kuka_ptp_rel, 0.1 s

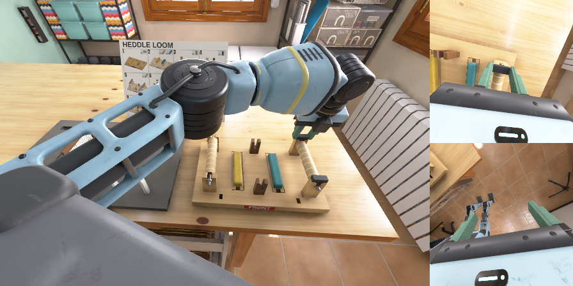R joints 15 114 26 122 -58 95 -141, 325 -378 270, 0 0 -100, 0 -100 0, 110. L joints 114 -11 -99 43 87 -83 75, 617 -47 109, 24 9 -97, 35 -94 0, 35. Torso joints 471. Base. Head 24 45. Camera 144 33 473, 65 29 -71, 40 -91 0

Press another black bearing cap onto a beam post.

R: PTP_REL {A1 -0.13, A2 0.10, A3 0.03, A4 -0.13, A5 0.01, A6 -0.07, A7 -0.09}
L: PTP_REL {A1 -0.29, A2 -0.24, A3 -0.02, A4 -0.62, A5 -0.13, A6 0.16, A7 -0.33}
L: GRIP(0.0)
